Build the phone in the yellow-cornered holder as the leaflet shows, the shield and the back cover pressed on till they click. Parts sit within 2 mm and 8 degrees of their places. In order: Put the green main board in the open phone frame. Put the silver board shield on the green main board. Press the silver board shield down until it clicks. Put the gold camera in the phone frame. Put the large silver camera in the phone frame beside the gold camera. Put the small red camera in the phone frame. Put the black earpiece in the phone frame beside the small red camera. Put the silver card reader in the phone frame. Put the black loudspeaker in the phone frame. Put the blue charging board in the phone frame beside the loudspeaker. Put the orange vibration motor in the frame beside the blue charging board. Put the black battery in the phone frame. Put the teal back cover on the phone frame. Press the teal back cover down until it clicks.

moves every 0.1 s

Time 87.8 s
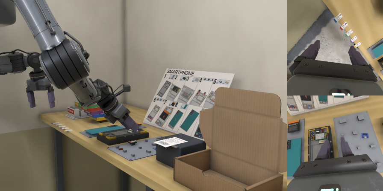C508 R489573534557572540558500418036e453505428 L383563593508599510596495471094e305515537

R504510477500500501500
R502515490
R500511498
hold
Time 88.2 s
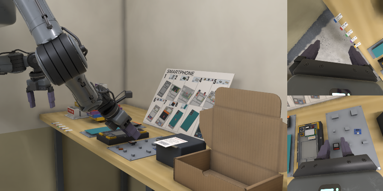C508 R491578528556573540558500418036e453503424 L383563593508599510596495471094e304515537

hold
hold
R500504500
R500507500
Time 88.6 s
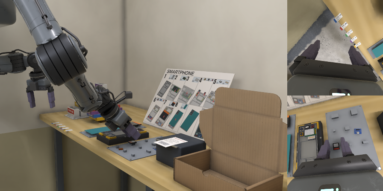C508 R491578528556573540558500418036e453503424 L383563593508599510596495471094e304515537

R500508500
R500507500500501500500
R500505500
hold
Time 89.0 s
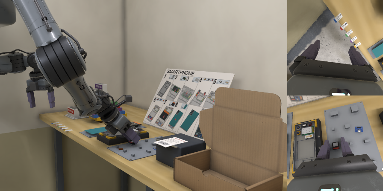C508 R491581528556573539557500418036e452504425 L383563593508599510596495471094e304515537

hold
hold
R500500500500500500485
hold
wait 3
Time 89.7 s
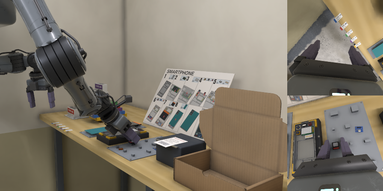C508 R491582528556573539557500418028e452504425 L383563593508599510596495471094e304515537

hold
hold
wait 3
R499486501e499498496
R495474504
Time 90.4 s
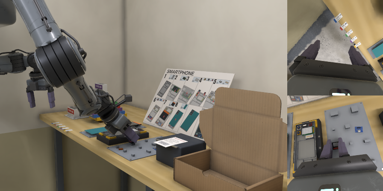C508 R490579528556573539557500418023e452504425 L383563593508599510596495471094e304515537

R483479512
R471489521
R464495527
R464499528
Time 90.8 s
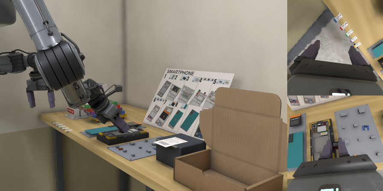C508 R479573536556573540557501418023e450507430 L383563593508599510596495471094e304515537

R466500526
R468501523
R477505517
R486508510
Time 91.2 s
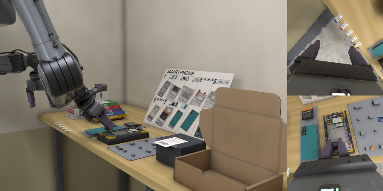C508 R466574546556573539557500418023e447513442 L383563593508599510596495471094e304515537

R494506504
R498502501500499500500
hold
hold
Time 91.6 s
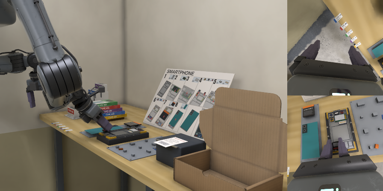C508 R464575547556573540558500418023e446514444 L383563593508599510596495471094e304515537

R500503500
R500506500
hold
R501501500
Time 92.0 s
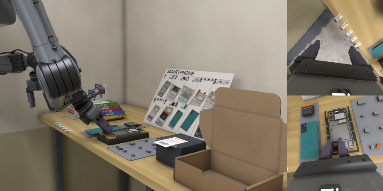C508 R464577547556573540558500418023e445514444 L383563593508599510596495471094e304515537

hold
R500500500
R500500500500500500513
hold
R500500500
hold
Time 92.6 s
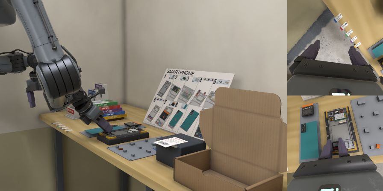C508 R464577547556573540558500418029e445514444 L383563593508599510596495471094e304515537

hold
hold
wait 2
R508492495500501500503
R518486489500502500500
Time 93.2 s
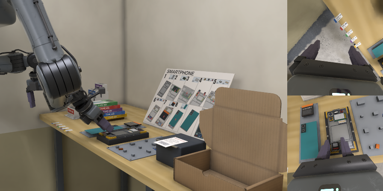C508 R465575546556573540557500418036e446514443 L383563593508599510596495471094e304515537

R531490480500503499500
R538497475500505499500
R540499473500505500500e504489474
R541499473500505500500
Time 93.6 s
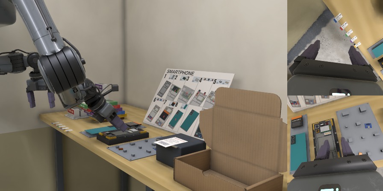C508 R481573536559572536552500414039e450509433 L383563593508599510596495471094e304515537

R541500472500505500500
R541500473500505500500
R541500473500505500500
R540501473500504500500
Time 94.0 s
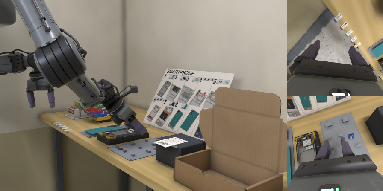C508 R499573525562572531545500411039e452503424 L383563593508599510596495471094e305515537

R538505475500504499500
R533510478500504499500
R519516487
R506518496
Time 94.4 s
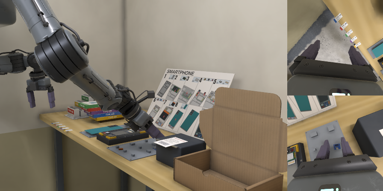C508 R513576516564571528541499409039e453501422 L383563593508599510596495471094e304515537

R500512500
hold
R500500500
hold
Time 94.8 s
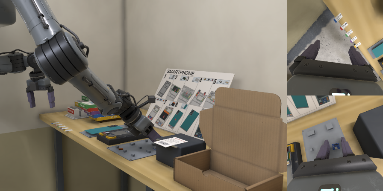C508 R513580516564572528541499409039e453502423 L383563593508599510596495471094e304515537

hold
R500500501
hold
R500500501
R500500501
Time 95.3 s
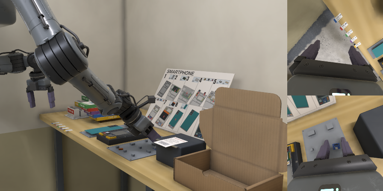C508 R513580516564572528541500409039e453502423 L383563593508599510596495471094e304515537

hold
hold
R500504500
R500508500
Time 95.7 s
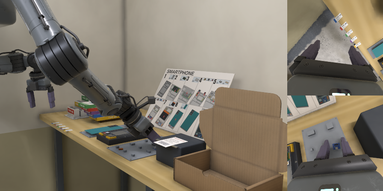C508 R513581516564572528541500409039e453502423 L383563593508599510596495471094e304515537

R500509500
R500508500500499500500
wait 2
R500501500
hold
